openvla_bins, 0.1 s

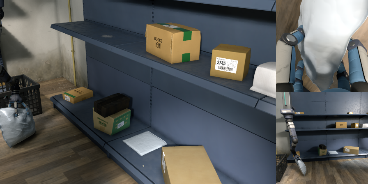R -916 168 2243, 10 99 -8, -31 11 94, 78, tips 0 -51 155, 39 17 152, 5 43 154, -79 0 148. Base. Camera 1217, 1 -93 -38

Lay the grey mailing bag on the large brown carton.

129 118 124 128 128 128 108 128 128 128 128 128 128 128 128 128 128 128 128 128 128 128
